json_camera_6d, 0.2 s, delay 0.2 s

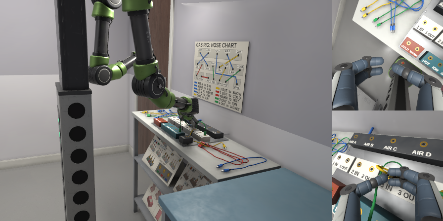R 139 77 1486, 30 55 78, 75 37 -55, 0, tips 0 -8 129, 12 9 131, -12 8 129. L -102 -118 1581, -15 85 50, 76 42 -49, 16, tips 0 17 129, 12 -16 131, -12 -16 131. Base. Camera 1334, 3 -97 -24
{"right": {"position": [0.139, 0.077, 1.486], "rotation": [0.595, -0.745, 0.301, 0.746, 0.373, -0.551], "gripper": 0.000, "thumb": [0.000, -0.008, 0.129], "index": [0.012, 0.009, 0.131], "middle": [-0.012, 0.008, 0.129]}, "left": {"position": [-0.102, -0.118, 1.581], "rotation": [0.626, -0.306, 0.718, 0.765, 0.422, -0.487], "gripper": 0.016, "thumb": [0.000, 0.017, 0.129], "index": [0.012, -0.016, 0.131], "middle": [-0.012, -0.016, 0.131]}, "base": [0.000, 0.000, 0.000]}

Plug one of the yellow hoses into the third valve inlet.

{"right": {"position": [0.134, 0.060, 1.472], "rotation": [0.596, -0.744, 0.303, 0.746, 0.373, -0.552], "gripper": 0.016, "thumb": [0.000, -0.017, 0.130], "index": [0.012, 0.016, 0.131], "middle": [-0.012, 0.016, 0.130]}, "left": {"position": [-0.086, -0.131, 1.564], "rotation": [0.728, -0.345, 0.592, 0.681, 0.462, -0.568], "gripper": 0.016, "thumb": [0.000, 0.017, 0.129], "index": [0.012, -0.016, 0.130], "middle": [-0.012, -0.016, 0.130]}, "base": [0.000, 0.000, 0.000]}
